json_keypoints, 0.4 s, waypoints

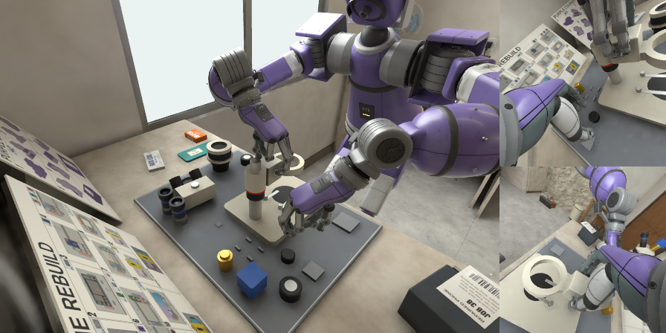R 522 -1 167, 0 -1 -100, -2 100 -1, 58, tips 15 11 124, 23 82 125, 6 87 125, -10 40 64. L 574 150 100, -1 0 -100, -79 62 1, 45, tips 15 -17 124, 24 -77 126, 6 -77 126, -10 -40 66. Base. Camera 932 361 514, -58 -60 -55, -72 69 -1
{"right": {"points": [521.2, 0.6, 286.8, 522.3, -40.0, 167.3, 520.7, 38.3, 166.4], "thumb": [14.9, 11.2, 124.4], "index": [23.5, 81.6, 125.4], "middle": [6.0, 87.3, 124.9], "ring": [-10.0, 40.1, 64.0]}, "left": {"points": [575.3, 149.3, 220.0, 548.8, 169.7, 100.3, 599.6, 129.7, 99.7], "thumb": [14.9, -17.2, 124.4], "index": [23.6, -76.8, 125.5], "middle": [5.9, -76.9, 125.5], "ring": [-9.9, -40.2, 66.3]}, "base": [0.0, 0.0, 0.000]}

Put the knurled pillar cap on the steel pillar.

{"right": {"points": [515.4, -22.1, 321.1, 514.6, -60.5, 201.5, 516.9, 13.8, 200.7], "thumb": [14.9, 12.3, 124.7], "index": [23.9, 82.3, 125.4], "middle": [5.9, 81.5, 125.9], "ring": [-10.0, 40.3, 65.2]}, "left": {"points": [600.5, 131.7, 186.4, 574.5, 151.5, 66.5, 625.5, 112.1, 66.3], "thumb": [14.8, -16.7, 124.4], "index": [23.6, -76.3, 125.5], "middle": [6.0, -76.6, 125.5], "ring": [-9.2, -40.1, 65.8]}, "base": [0.0, -0.1, -0.001]}
